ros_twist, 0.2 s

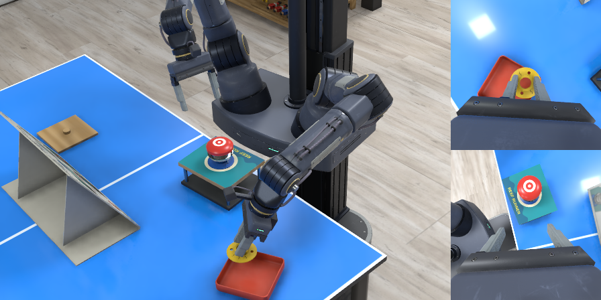R 374 -31 261, 12 38 -91, 95 -32 -1, 90. L 639 317 130, 30 -32 -90, -73 -68 0, 33. Camera 1519 1128 1313, -58 -55 -60, -65 76 -7

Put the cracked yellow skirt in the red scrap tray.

right_twist: {linear: {x: 0.002, y: -0.004, z: -0.012}, angular: {x: 0.00, y: 0.00, z: 0.00}}
right_gripper: {position: 0.090}
left_twist: {linear: {x: 0.029, y: 0.122, z: -0.016}, angular: {x: 0.00, y: 0.00, z: 0.39}}
left_gripper: {position: 0.023}
